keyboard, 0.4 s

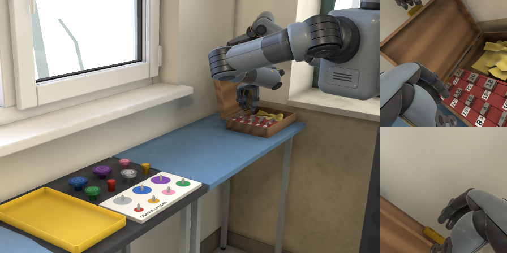R 197 362 2085, -10 99 7, -83 -12 54, 36, tips 17 21 124, 26 73 125, 6 73 125, -13 40 67. L 249 505 1875, 5 100 7, 49 4 -87, 29, tips 17 -24 124, 26 -70 125, 6 -70 125, -13 -40 67. Base. Camera 618, 1 30 95, 100 -3 0

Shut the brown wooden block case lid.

R> d35 f9 s23 j1 x1 L> a37 r5 s71 x1
